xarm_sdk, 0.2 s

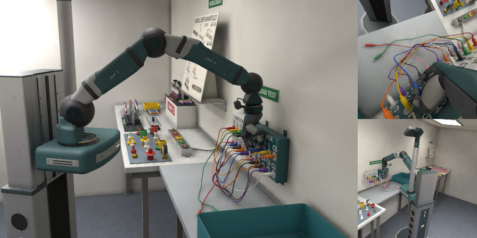R 656 148 189, 46 -45 -77, -43 65 -63, 0, tips 18 35 106, 19 56 108, 7 45 63. Base. Camera 652 -1091 575, -21 95 -22, 98 22 0
arm.set_servo_cartesian([656.1, 147.7, 188.8, -140.6, 6.2, -141.7])
arm.set_gripper_position(2)
arm.move_thumb(18.5, 35.3, 106.3)
arm.move_index(18.6, 55.9, 107.6)
arm.move_middle(6.8, 45.1, 62.8)
base.move(0.0, 0.0, 0.0)

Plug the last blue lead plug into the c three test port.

arm.set_servo_cartesian([658.1, 148.3, 189.6, -140.6, 6.3, -141.7])
arm.set_gripper_position(0)
arm.move_thumb(20.2, 52.1, 97.1)
arm.move_index(22.8, 39.6, 96.2)
arm.move_middle(6.8, 45.1, 62.9)
base.move(0.1, 0.0, 0.0)
